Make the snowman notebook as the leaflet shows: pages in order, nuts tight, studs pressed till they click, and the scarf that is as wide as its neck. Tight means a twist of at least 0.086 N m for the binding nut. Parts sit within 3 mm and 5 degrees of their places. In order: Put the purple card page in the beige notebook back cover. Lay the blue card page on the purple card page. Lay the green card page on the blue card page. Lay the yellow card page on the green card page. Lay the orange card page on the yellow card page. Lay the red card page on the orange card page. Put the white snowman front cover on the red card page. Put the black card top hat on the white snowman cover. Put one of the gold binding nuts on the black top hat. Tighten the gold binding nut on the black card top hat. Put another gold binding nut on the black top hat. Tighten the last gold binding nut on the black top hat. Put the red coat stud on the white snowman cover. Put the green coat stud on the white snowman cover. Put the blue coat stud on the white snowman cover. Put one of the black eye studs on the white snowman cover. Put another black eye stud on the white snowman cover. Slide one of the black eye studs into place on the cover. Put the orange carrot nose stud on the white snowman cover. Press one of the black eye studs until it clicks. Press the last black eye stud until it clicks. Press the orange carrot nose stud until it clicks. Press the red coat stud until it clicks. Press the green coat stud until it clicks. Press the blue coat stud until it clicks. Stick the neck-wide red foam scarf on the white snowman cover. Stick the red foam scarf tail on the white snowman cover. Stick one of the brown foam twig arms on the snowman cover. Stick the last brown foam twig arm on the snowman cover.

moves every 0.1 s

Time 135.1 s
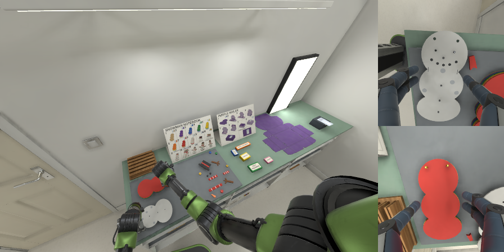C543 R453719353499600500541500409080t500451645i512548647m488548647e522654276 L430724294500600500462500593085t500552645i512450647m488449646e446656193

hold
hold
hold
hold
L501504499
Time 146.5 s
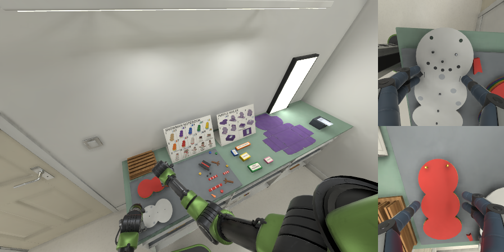C543 R453719353499600500541500409080t500451645i512548647m488548647e522654276 L430731295500600500462500593078t500548645i512453646m488452646e445657194

hold
Lt500488499i500509500m500510500
L501501499t500487499i500510500m500511500
Lt500485499i500512500m500513500
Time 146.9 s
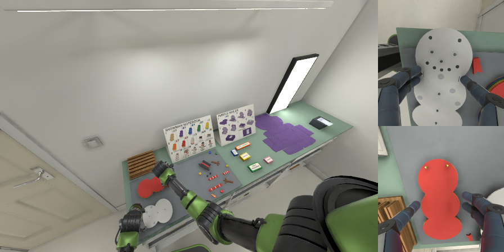C543 R453719353499600500541500409080t500451645i512548647m488548647e522654276 L430730295500600500462500593075t500545645i512454646m488452647e445657194

hold
Lt500484499i500512500m500515499
Lt500488500i500509500m500511500
Lt500496500i500503500m500504500
Lt500501500i500499500m500499500
Lt500502500i500498500m500498500
Lt500503500i500496500m500496500
Lt500503500
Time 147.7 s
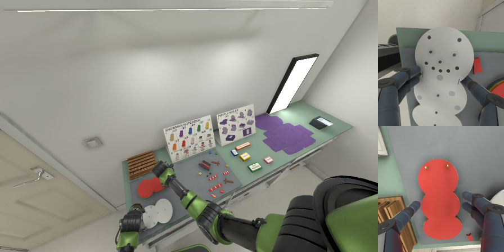C543 R453719353499600500541500409080t500451645i512548647m488548647e522654276 L430731295500600500462500593080t500548645i512452646m488450647e445657194

Li500497500m500497500
Li500498500m500498500
L501499499i500498500
L501493499
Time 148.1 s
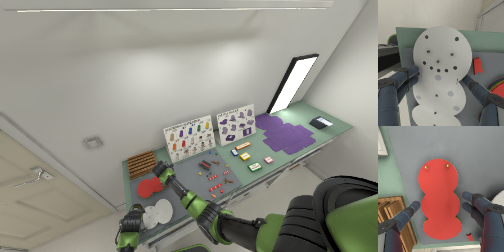C543 R453719353499600500541500409080t500451645i512548647m488548647e522654276 L430731295500600500462500593083t500550645i512450646m488448647e445657194

L501486499
L501480499
L501479500t500502500i500501500m500501500
L501484499t500501500m500503500
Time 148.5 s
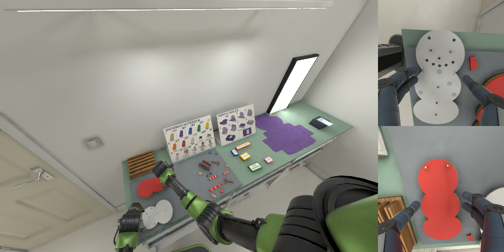C543 R453719353499600500541500409080t500451645i512548647m488548647e522654276 L430725295500600501462499593084t500550645i512449646m488448647e445656193

hold
Lm500502500
hold
hold
L501503498
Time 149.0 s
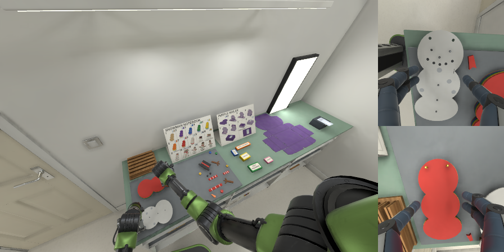C543 R453719353499600500541500409080t500451645i512548647m488548647e522654276 L430724295500600500462499593083t500551645i512450646m488450647e445656193

L502508496
L502514495500499500500
L502517494
L502516496
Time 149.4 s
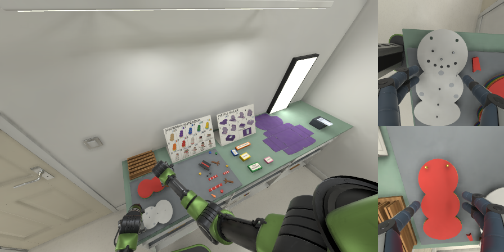C543 R453719353499600500541500409080t500451645i512548647m488548647e522654276 L430728293500600500462500592083t500551645i512450646m488450647e445656192

L501513497
hold
hold
hold
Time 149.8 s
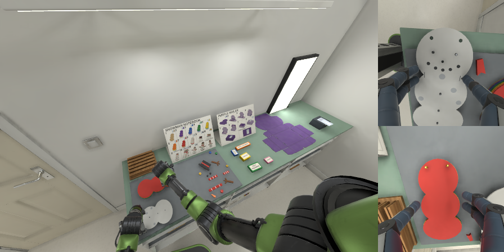C543 R453719353499600500541500409080t500451645i512548647m488548647e522654276 L430731293500600500462500592083t500551645i512450646m488450647e445656192

L501500499t500495500i500505500
Lt500487500i500513500
Lt500498500i500502500
Lt500495500i500503500m500507500
hold
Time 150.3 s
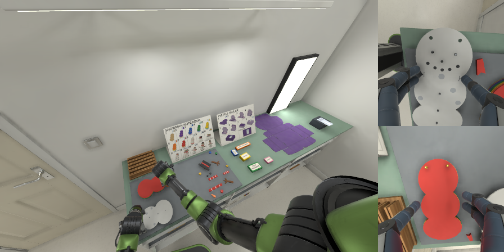C543 R453719353499600500541500409080t500451645i512548647m488548647e522654276 L430731293500600500461500592080t500548645i512452646m488450646e445656193

Lt500494500i500505500m500508500
Lt500492500i500506500
hold
Lt500490500i500507500m500507500
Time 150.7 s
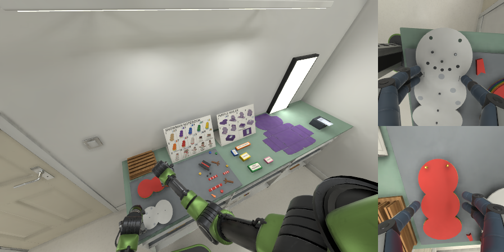C543 R453719353499600500541500409080t500451645i512548647m488548647e522654276 L430730293500600500462500592077t500547645i512454646m488452646e445656193

Lt500489500i500508500m500509500
Lt500488499i500509500m500510500
hold
Lt500487499i500510500m500512500
hold
Lt500485499i500512500m500513500
Li500513500m500514500
Lt500483499m500515500
Li500514499m500516499
Lt500482498i500515499
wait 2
Lt500491500i500507500m500508500
Lt500501500i500501500m500501500
Lt500502500i500498500m500498500
Lt500503500i500497500m500497500
Lt500503500i500496500m500496500
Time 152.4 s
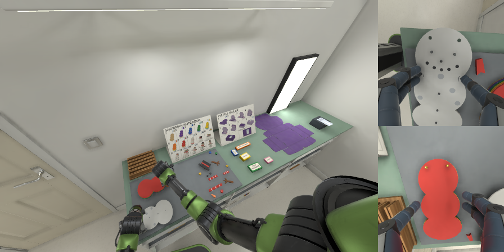C543 R453719353499600500541500409080t500451645i512548647m488548647e522654276 L430730293500600500461500592078t500547645i512453646m488452647e445656193

hold
hold
hold
L501498499i500499500
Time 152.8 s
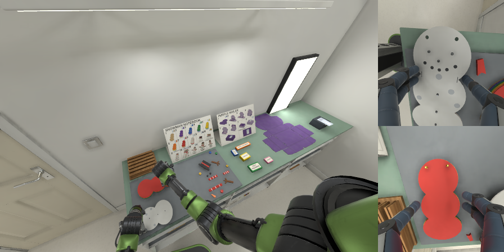C543 R453719353499600500541500409080t500451645i512548647m488548647e522654276 L430731293500600500462500592082t500549645i512451646m488449647e445656192

L501494500
L500491500
L500489500
L500491500t500501500
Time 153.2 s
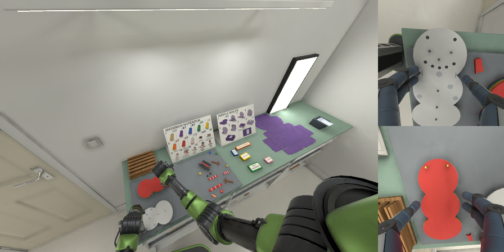C543 R453719353499600500541500409080t500451645i512548647m488548647e522654276 L430729293500600500462500592083t500549645i512450646m488449647e445656192

Lm500502500
Li500501500
hold
hold
L501500497500499500500
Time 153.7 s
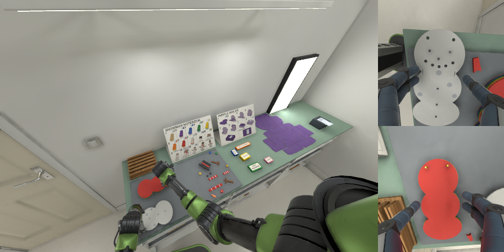C543 R453719353499600500541500409080t500451645i512548647m488548647e522654276 L430727293500600500462500592082t500550645i512451646m488450647e445656192

L502501495
L502503493500498500500
L502505493
L502506495
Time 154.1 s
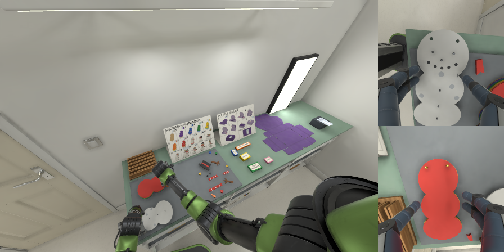C543 R453719353499600500541500409080t500451645i512548647m488548647e522654276 L430729292500600500460500592082t500550645i512451646m488450647e445656191

L502506497
hold
hold
hold
Lt500495501i500505500m500504500
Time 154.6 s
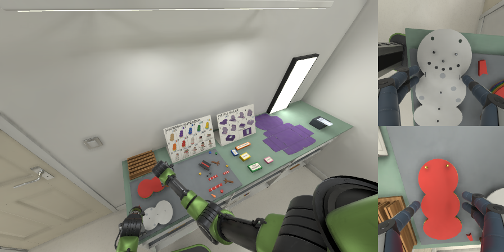C543 R453719353499600500541500409080t500451645i512548647m488548647e522654276 L431730291500600500460500592082t500550645i512451646m488450647e445656191

Lt500488501i500512500m500512500
Lm500512500
Lt500497500i500502500m500502500
Lt500491499i500506500m500506500
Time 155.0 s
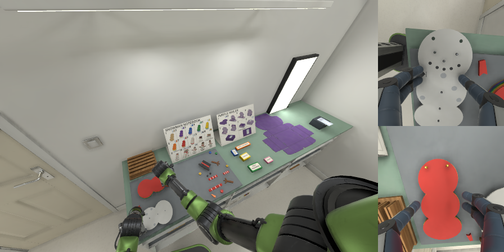C543 R453719353499600500541500409080t500451645i512548647m488548647e522654276 L431730291500600500460500592068t500542646i512458647m488457647e445656191

Lt500484497i500511499m500511499
Lt500482497i500513499m500513499
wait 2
R510499500500507500500t500497500i500503500m500503500 L500497499
R521500501500514500500 L500493500500499500500
R543500503499528501500 L501486502500497500500
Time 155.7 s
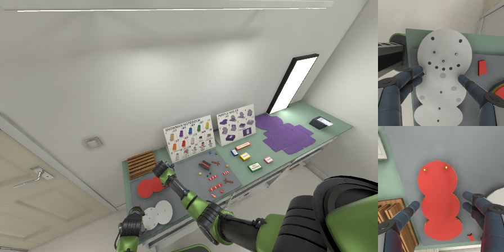C543 R455719353499600500536500407084t500449646i512550647m488550647e523654276 L431729291500600500460500591067t500542645i512458647m488456647e445656191

R561500505499540501500 L502480505500493500500
R577500506499550502500 L503480512500484500500
R585500507499556502500 L503482520500475500500
R589501507499558502500 L504486529500466500500
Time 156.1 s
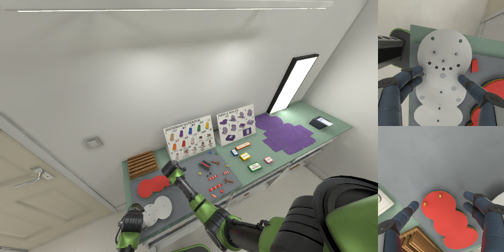C543 R475719355497600499491499400086t500448646i512551647m488551647e531658272 L431724294500600500448500585067t500542645i512457647m488456647e443657194

R590501507499559502500 L504489537500461501500
R590501507499560502500 L505490544500458501500
R590500507500560502500 L506491548500457501500
R590500506500560502500 L508492551500456500500
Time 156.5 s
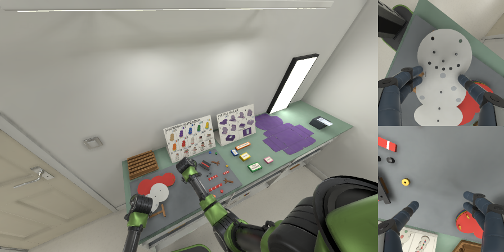C543 R503719357493600501433496426086t500448646i512551647m488551647e539660269 L432721307500600500417500556067t500542645i512457647m488456647e441661211

R590500506501560502500 L509493552500456500500
R590501506501559502500 L510494552500456500500
R590501506501559502500 L511496550500456501500
R590501506501559502500 L512497548501456501500
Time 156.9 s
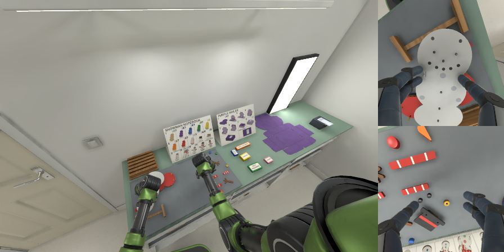C543 R530720359492599507402493479086t500448646i512551647m488551647e543660269 L435720323500600500401500512067t500541645i512457647m488456647e443662235

R589501506502560501500 L513498545502457500500
R589500505502560501500 L514498540505458499500
R589500505502560500500 L515498536509459498500
R587500505502558500500 L515498530513460497500
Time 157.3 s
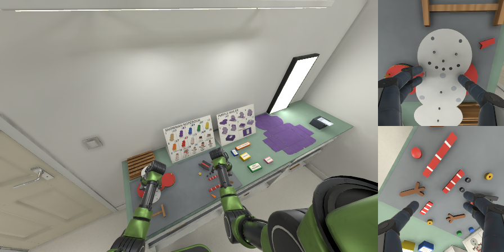C543 R558720361496599513410490542086t500448646i512551647m488551647e548659275 L439719336500600504406502466067t500542645i512457647m488456647e445658253

R582500505502555500500 L515498527516460495500
R568500504502545500500 L515499523516460493500
R550499502502534499500 L515499521515460492500
R530499500501520499500 L514499519512460490500
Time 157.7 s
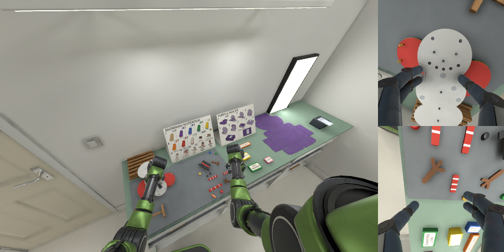C543 R580721363503599516443489581086t500448646i512551647m488551647e555656283 L444719344501598521429515431067t500542645i512457647m488456647e446656259

L514499517510459489500
L513499515507459487500
L512500513504459487500
L510500512501459486500
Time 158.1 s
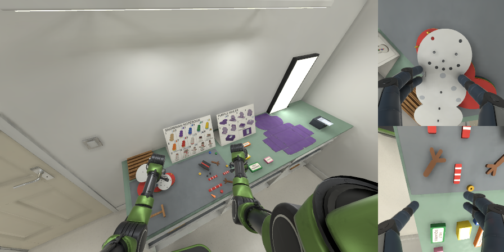C543 R584721363505599516450489586086t500448646i512551647m488551647e556655285 L448719350501595530467529410067t500542645i512457647m488456647e445654263

L509500510499459486500
L508501508496460487500
L506503506492462490500
L504503505487468493500
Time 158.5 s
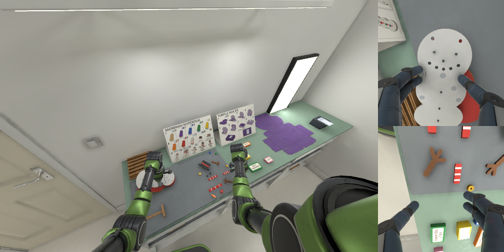C543 R584721363505599516450489586086t500448646i512551647m488551647e556655285 L451720353501596528512527405067t500542645i512457647m488456647e444652269

L502503503483475496500
L500503503481482498500
L500503502481487499500
L500504500485492500500
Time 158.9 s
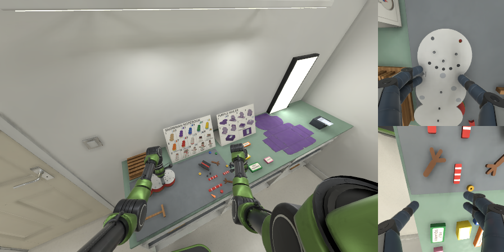C543 R584721363505599516450489586086t500448646i512551647m488551647e556655285 L452722354500600509536509407067t500542645i512457647m488456647e443643281

L500505499490495500500
L500506498
L499506498
L499505497499500500500
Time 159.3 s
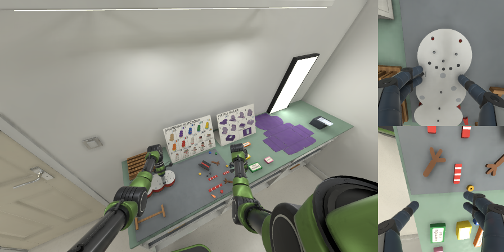C543 R584721363505599516450489586086t500448646i512551647m488551647e556655284 L452724354500600500540500408067t500542645i512457647m488456647e443637289

L499503498
hold
hold
hold
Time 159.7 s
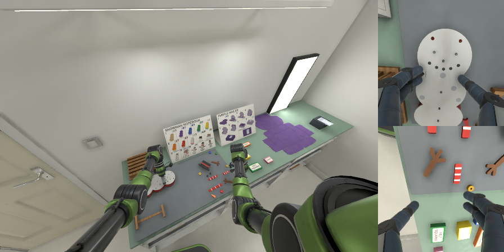C543 R584721363505599516450489586086t500448646i512551647m488551647e556655284 L452725354500600500540500408067t500542645i512457647m488456647e443636290

hold
hold
hold
R498498499 L499499497
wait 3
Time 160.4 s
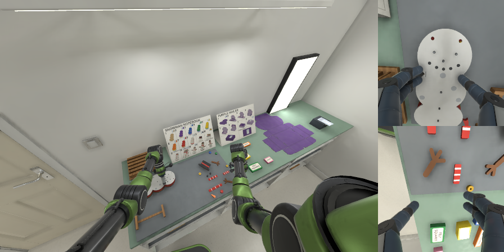C543 R584720363505599516450489586086t500448646i512551647m488551647e556655284 L452725354500600500540500408067t500542645i512457647m488456647e443637289

R499499498
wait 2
L499499497
L498499495
hold
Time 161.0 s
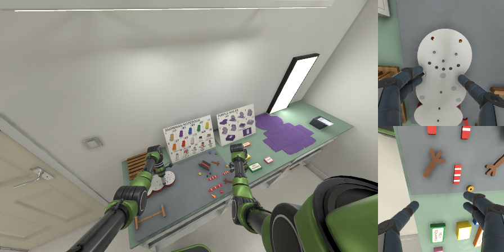C543 R584721363505599516450489586086t500448646i512551647m488551647e556655284 L452725353500600500539500408067t500542645i512457647m488456647e443637289

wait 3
L500499498
hold
L500499498500501500500
hold
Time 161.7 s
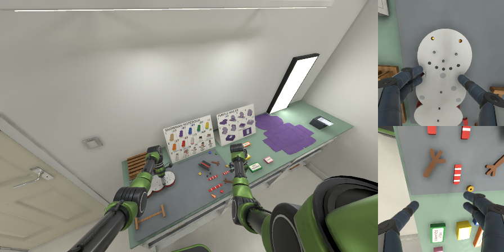C543 R584721363505599516450489586086t500448646i512551647m488551647e556655284 L452725353500600500539500408067t500542645i512457647m488456647e443638288

L500501498
L500502498
L500502499
L500502499
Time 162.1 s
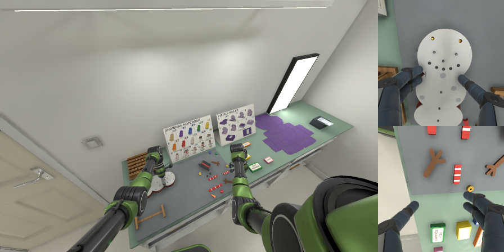C543 R584721363505599516450489586086t500448646i512551647m488551647e556655284 L452726353500600500539500408067t500542645i512457647m488456647e443637289

hold
hold
L499499498
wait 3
L499501498
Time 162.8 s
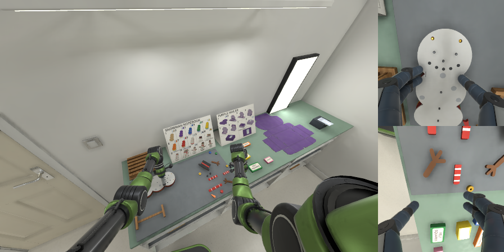C543 R584721363505599516450489586086t500448646i512551647m488551647e556655284 L452726353500600500539500408067t500542645i512457647m488456647e443637289

L499503498
L499505499
L499506498
hold
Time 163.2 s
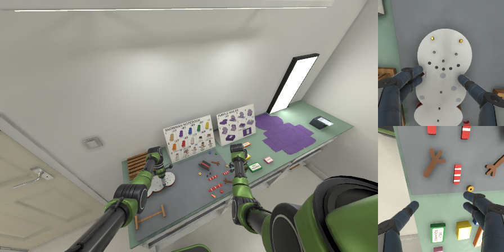C543 R584721363505599516450489586086t500448646i512551647m488551647e556655284 L452728353500600500539500408067t500541645i512457647m488456647e443635291

hold
hold
hold
L500500499
L500501499t500484497
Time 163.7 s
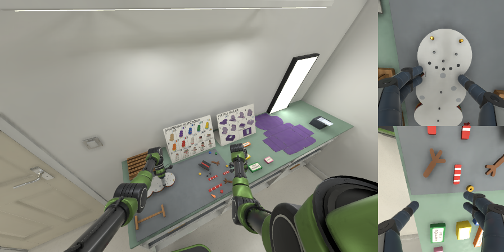C543 R584720363505599516450489586086t500448646i512551647m488551647e556655284 L452729353500600500539500408067t500541645i512457647m488456647e443635291

L500501499t500489499i500509499m500509499
Lt500499500i500501500m500502500
Lt500507500i500495500m500496500
Lt500508500i500494500m500495500
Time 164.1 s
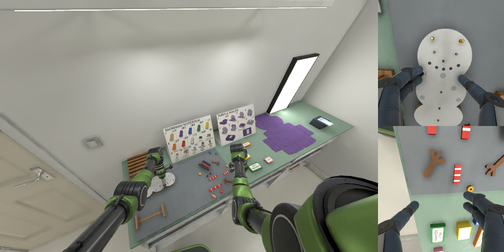C543 R584721363505599516450489586086t500448646i512551647m488551647e556655284 L452729353500600500539500408068t500542645i512457647m488456647e443634292

Lt500508500i500494500
Lt500504500
Lt500501500i500499500
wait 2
L499495498
